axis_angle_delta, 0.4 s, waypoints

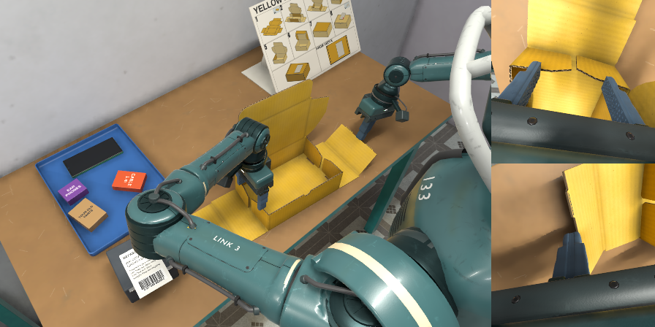R 458 -278 59, 2 29 -96, 0 96 29, 0. L 457 103 81, 1 -1 -100, 100 0 1, 80. Base. Camera 3 416 879, 52 -34 -78, -55 -83 -1

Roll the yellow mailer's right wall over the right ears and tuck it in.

right position: 0.1 2.6 -0.3; rotation: 1.00 0.00 0.03 19.0; gripper: 0.0
left position: 0.0 -0.1 -1.4; rotation: -0.15 0.93 0.33 0.6; gripper: 8.0
base: 0.0 0.0 0.1
